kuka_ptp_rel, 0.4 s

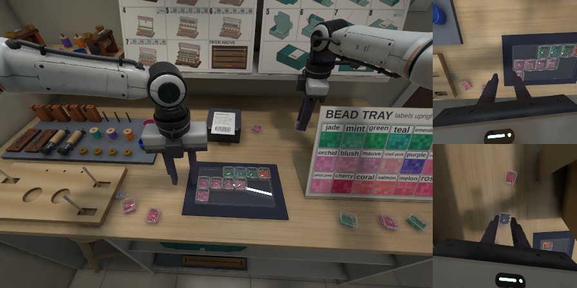R joints 99 21 -113 43 -74 86 -57, 627 -280 87, -2 -9 -100, -97 24 0, 34. L joints 106 25 -111 101 106 -75 74, 418 87 67, -8 -1 -100, 7 -100 0, 39. Torso joints 273. Base. Camera 150 1 482, 69 1 -72, 1 -100 0

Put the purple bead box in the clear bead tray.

R: PTP_REL {A1 5.61, A2 -2.89, A3 0.61, A4 10.67, A5 3.99, A6 3.22, A7 37.78}
R: GRIP(27.8)
L: PTP_REL {A1 5.58, A2 19.57, A3 -5.43, A4 13.97, A5 -2.30, A6 0.12, A7 5.49}
L: GRIP(50.8)
